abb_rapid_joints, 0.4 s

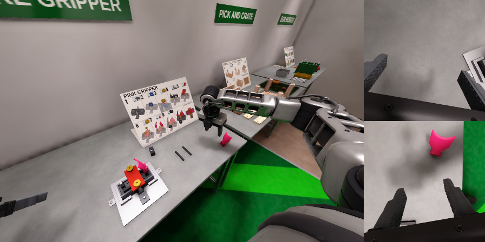R joints 69 60 -75 100 -115 97 104, 448 -363 124, 3 -28 -96, -91 -41 9, 58. L joints -1 57 6 132 -122 79 14, 410 296 176, 55 -20 -81, -34 -94 0, 110. Torso joints 439. Base. Camera 118 -37 525, 71 -34 -61, -43 -90 0
T_ROB_R: MoveAbsJ [68.5,60.1,-74.9,100.4,-114.8,97.1,103.6], vmax, fine, tool0;
T_ROB_R: g_MoveTo 58.4;
T_ROB_L: MoveAbsJ [-1.4,57.5,6.3,132.0,-121.6,79.3,13.6], vmax, fine, tool0;
T_ROB_L: g_MoveTo 110.0;
Set_torso [438.6];
Set_base [0.0,0.0,0.0];

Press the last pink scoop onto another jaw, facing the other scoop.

T_ROB_R: MoveAbsJ [68.0,63.1,-76.9,99.5,-117.3,96.4,118.3], vmax, fine, tool0;
T_ROB_L: MoveAbsJ [-1.5,57.4,6.3,132.0,-121.7,79.3,13.6], vmax, fine, tool0;
